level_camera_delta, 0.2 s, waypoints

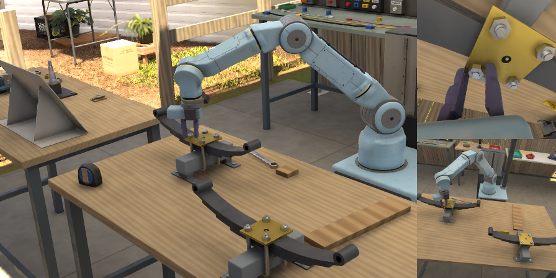R -92 698 1794, -1 100 0, 98 1 -20, 25. Camera 824, -3 37 93, 100 7 0

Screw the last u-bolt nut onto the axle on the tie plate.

R499499506501445500500
